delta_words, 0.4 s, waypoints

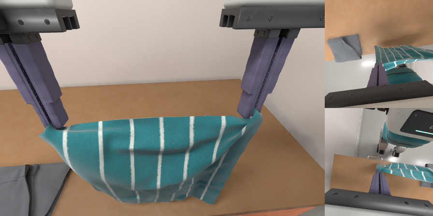R 142 164 185, 1 99 -16, -100 0 -8, 2. L -164 163 162, 1 99 -15, 100 0 8, 2. Base. Head -3 41. Camera 1339, 0 66 75, 100 0 0

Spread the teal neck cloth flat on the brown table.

R right 5 down 3 near 37 tipnear 2 open 1 L right 8 down 3 near 38 tipnear 3 open 1 B500500500
